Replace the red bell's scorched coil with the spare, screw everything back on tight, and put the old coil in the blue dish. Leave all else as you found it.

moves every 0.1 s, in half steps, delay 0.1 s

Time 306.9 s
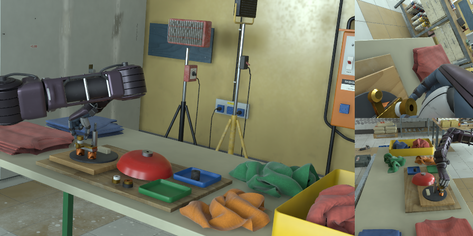C512 R427604635510597524406501535010t512523604i513555605m506537559r492534553l483533548e470545560

R495498502501560498500r500500498l500500498
R496498500500554500500e446406523
R495500497499548502500m500500498r500500498l500501498e471458512
R496500498499546502500e506514501
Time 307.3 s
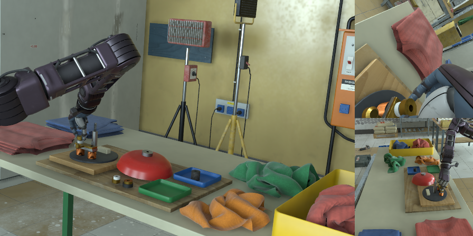C512 R426604635520596517432501573011t512523604i514555605m506537556r492533550l482533545e461525563

R497498501500548500500t504513496m500500498r500501498l500501498e521542500
R497498501500550500500e518546505
R497498501500566500500m500501498l500501499
R496498503500596500500
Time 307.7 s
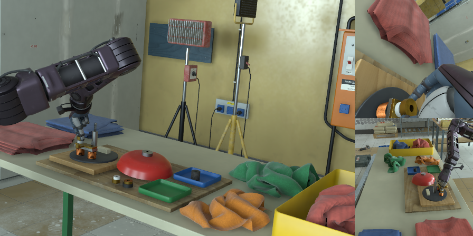C512 R426604635524597510460501592010t512523604i513555605m506537554r492534548l482534543e464532564

R495498504501616498500t503512497r500501499e445500568
R497500505501622498500e414474579
R498500504499624497500e392460578
R499500502498624499500e373452570
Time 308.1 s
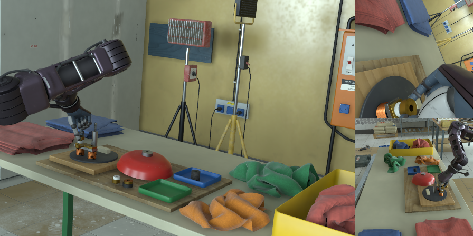C512 R427604635524597493528500596011t513523604i513555605m506538553r492535548l482535543e454531574

R501498503501624498500e385476561
R502498501499626497500e387492553
R498500499498596499500r499501499e412500537
R496498500500546500500
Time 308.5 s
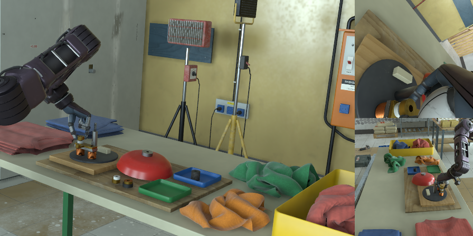C512 R427604635511597476592500539012t513522604i514554605m506538553r492535547l482535543e431525587

hold
hold
Ri501488496
R496498500497494501500t501506498i500494498
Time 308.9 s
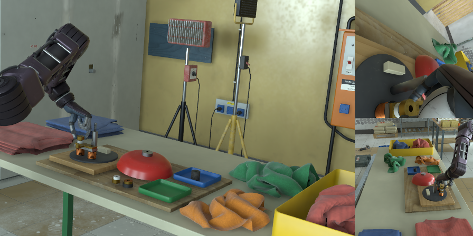C512 R427604635506597475598499520011t513522604i513554605m506538553r491536547l482535543e425525589

R494498499497482501500t500499500i501500500e512498495
R494500499499448502500t500497500i501502500e548500483
R494500499499414502500t500495500i501503500e570494467
R495498497501394503500i500503500e578488456
